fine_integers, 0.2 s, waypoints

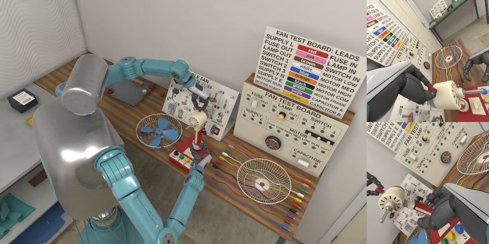R 479 -146 188, 20 98 0, 93 -19 -31, 37, tips 14 21 124, 21 73 125, 4 72 126. L 557 -54 329, 2 1 -100, -73 68 -1, 2, tips 15 -34 124, 16 -57 126, 7 -45 63. Base. Camera -113 -853 1281, 41 57 -71, 83 -56 2
47921,-14589,18828,-14595,-8524,-11239,3660,1450,2083,12428,2128,7251,12537,420,7236,12556,55749,-5395,32880,-12417,28633,-42,178,1494,-3414,12398,1588,-5668,12553,670,-4515,6343,0,0,0

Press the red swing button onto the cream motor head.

47923,-14590,18825,-14596,-8523,-11239,3710,1493,2062,12496,2132,7245,12540,378,7229,12577,55750,-5394,33480,-12413,28632,-43,0,1703,-5157,11767,1892,-3853,11823,668,-4511,6322,-1,2,0
